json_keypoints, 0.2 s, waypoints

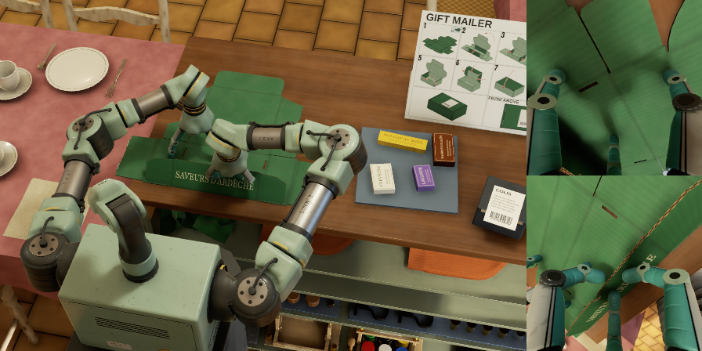R 492 -50 52, 32 7 -95, -95 -5 -32, 29, tips 0 -23 133, 20 9 132, -19 11 133. L 592 68 14, 0 0 -100, 100 5 0, 142, tips 0 82 146, 72 -42 147, -72 -42 146. Base. Camera -640 -411 1555, 60 15 -79, 21 -98 -3
{"right": {"points": [454.2, -58.4, 165.5, 515.6, -48.8, 60.0, 469.3, -51.3, 44.2], "thumb": [0.0, -22.9, 132.8], "index": [20.2, 9.1, 132.1], "middle": [-19.4, 11.4, 132.8]}, "left": {"points": [592.1, 67.5, 134.1, 673.2, 71.5, 14.2, 511.3, 63.9, 14.0], "thumb": [0.0, 82.0, 146.5], "index": [71.7, -41.6, 146.6], "middle": [-71.7, -41.6, 146.5]}, "base": [0.0, 0.0, 0.000]}

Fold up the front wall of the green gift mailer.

{"right": {"points": [483.7, -85.1, 154.9, 540.0, -71.0, 46.7, 490.0, -73.5, 32.8], "thumb": [0.0, -23.6, 132.1], "index": [24.0, 9.8, 133.8], "middle": [-19.5, 11.0, 133.2]}, "left": {"points": [589.2, 63.4, 106.5, 663.5, 71.6, -15.0, 509.4, 64.8, -11.8], "thumb": [0.0, 75.7, 148.3], "index": [61.7, -40.6, 149.6], "middle": [-60.8, -39.7, 150.4]}, "base": [0.0, -0.1, 0.000]}
